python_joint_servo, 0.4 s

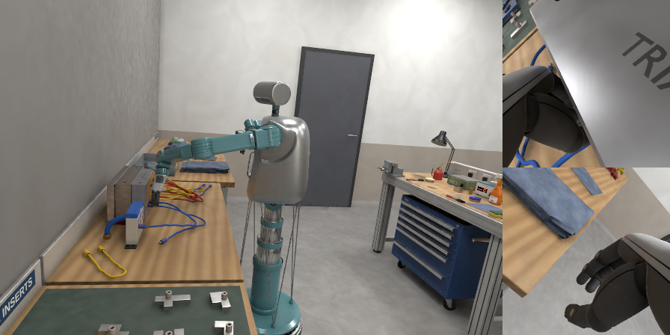R joints 100 109 -99 141 50 -97 99, 274 -505 238, 0 0 -100, 35 -94 0, 28, tips 15 25 124, 21 69 125, 4 68 125. L joints 82 28 -100 64 68 -93 149, 549 304 88, 12 -12 -99, 30 -94 15, 0, tips 15 -39 124, 21 -50 125, 4 -48 126. Torso joints 400. Base. Camera -76 1731 633, 12 -97 -22, -99 -14 8
right.servo_j([1.745, 1.900, -1.733, 2.453, 0.872, -1.686, 1.736])
right.gripper.move(0.028)
right.move_thumb(0.015, 0.025, 0.124)
right.move_index(0.021, 0.069, 0.125)
right.move_middle(0.004, 0.068, 0.125)
left.servo_j([1.422, 0.497, -1.744, 1.119, 1.184, -1.618, 2.604])
left.gripper.move(0.000)
left.move_thumb(0.015, -0.039, 0.124)
left.move_index(0.021, -0.050, 0.125)
left.move_middle(0.004, -0.048, 0.126)
torso.move(0.400)
base.move(0.000, 0.000, 0.000)

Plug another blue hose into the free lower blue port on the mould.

right.servo_j([1.746, 1.900, -1.732, 2.452, 0.873, -1.687, 1.736])
left.servo_j([1.416, 0.501, -1.744, 1.135, 1.185, -1.620, 2.614])
left.move_thumb(0.016, -0.043, 0.123)
left.move_index(0.021, -0.050, 0.124)
left.move_middle(0.004, -0.046, 0.124)
